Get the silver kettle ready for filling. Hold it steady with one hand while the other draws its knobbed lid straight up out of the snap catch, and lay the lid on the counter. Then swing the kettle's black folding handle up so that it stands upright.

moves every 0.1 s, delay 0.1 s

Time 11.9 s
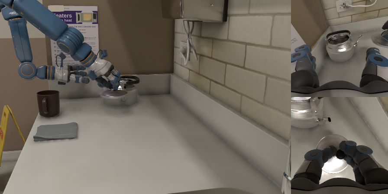C514 R470559525561574529572463442008t500483615i515509613m484519617e375475500 L433552561595516527525512404115t500572615i515429617m484429617e357471567

R499529497e512517483 L485493494498500506500
R500523499e510516485 L489495496499500504500
R500519500e508514488 L493497497499500503500
R499513500e505510491
R499507500e503506494
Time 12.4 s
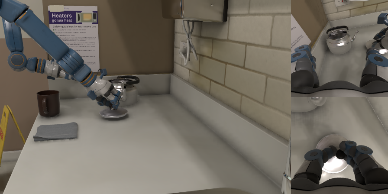C514 R470573524561574529573463442008t500483615i515509613m484519617e380483493 L427549559593524526524512404115t500572615i515429617m484429617e353465567

R499503500
Rt499506498m505487493
hold
hold
hold
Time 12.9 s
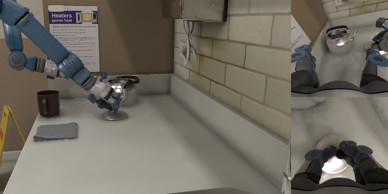C514 R469574524561574529573463442008t500484615i515509613m484519618e380483492 L427549559593524526524512404115t500572615i515429617m484429617e353466567

hold
R500501501
Rt499504497
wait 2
Rt500502499m502493497
Rt500500501m500500501
Rt500499500i500501500m500501500
R500500500t500498500i500502500m500502499
Rt500498500i500503500m501502499
Rt500497500i500504500m501503499
Rt500490501i500512502m501508500
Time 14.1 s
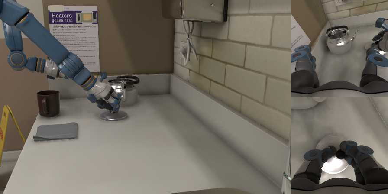C514 R470574524561574529573463442012t500482614i515511613m483522617e380483493 L427549559593524526524512404115t500572615i515429617m484429617e353466567

Rt500488501i500513503m501507500
Rt500488501i500512503m501503500
Rt500489502i500508503
Rt500491502
Ri500503501
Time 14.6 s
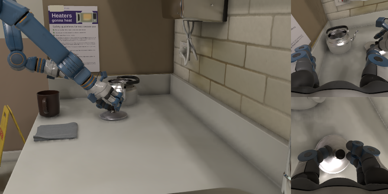C514 R470574524561574529572463442032t500471615i515525617m484527617e380483493 L427549559593524526524512404115t500572615i515429617m484429617e353466567

R499501500t500494502
hold
R499497500t500496502
R500490500t500497502
R502480502502501500500t500501501
R503471505506503501500t500504499
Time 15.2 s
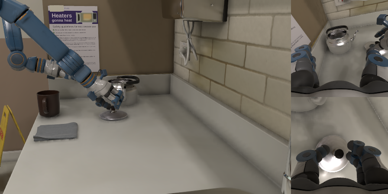C514 R470570524561574530572464441037t500467617i515526617m484527617e378480495 L427549559593524526524512404115t500572615i515429617m484429617e353466567

R505465507511506501500t500505499
R507461510514508502500t500504499
R510461514515509502500
R511466519516509502500
R513473525516509502500
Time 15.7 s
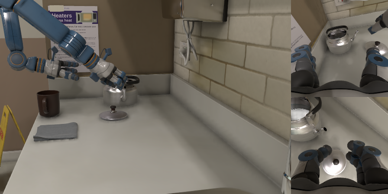C514 R474550531563567539563484424032t500472616i515526617m484527617e375474499 L427549559593524526524512404115t500572615i515429617m484429617e353466567

R516481531516509502500
R518489538516509502500
R520494543517509502500
R521498544516509502500
R521501543514508501500
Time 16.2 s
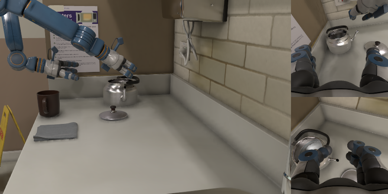C514 R485545551568557546550511414032t500472616i515526617m485527617e377486510 L427549559593524526524512404115t500572615i515429617m484429617e353466567

R518503537511507501500
R513503527508505500500
R508502517505502500500
R503501506502501500500
R500500501
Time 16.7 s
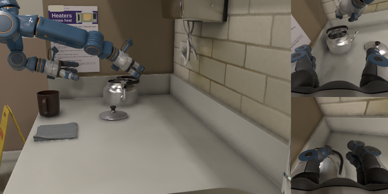C514 R491546564571552548543523413032t500472616i515526617m485527617e379504516 L427549559593525526524512404115t500572615i515429617m484429617e353466567

hold
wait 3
R500499499
hold
hold
hold
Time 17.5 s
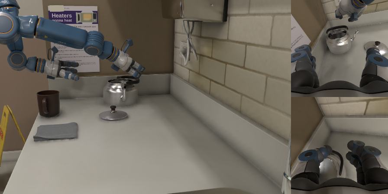C514 R491546564571552548543523413032t500472616i515526617m485527617e379504516 L427549559593524526524512404115t500572615i515429617m484429617e353466567

Rt500492500i500506500
Rt500487503i500509502
Rt500487502i500509502
Rt500487502i500509502
Rt500489501i500509501
Rt500491501i500509501
